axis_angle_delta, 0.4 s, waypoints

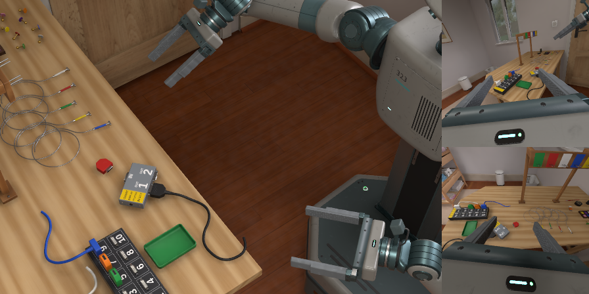R 546 -494 313, 82 -14 -55, -22 -97 -8, 103. L 586 90 282, 55 -82 -12, -83 -55 -4, 128. Camera 1209 586 1614, -38 -48 -79, -78 63 -1

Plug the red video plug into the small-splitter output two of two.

right position: 5.7 -0.5 -7.4; rotation: 0.27 0.41 -0.87 20.8; gripper: 9.5
left position: 0.0 0.0 0.0; rotation: -0.63 -0.46 -0.63 0.1
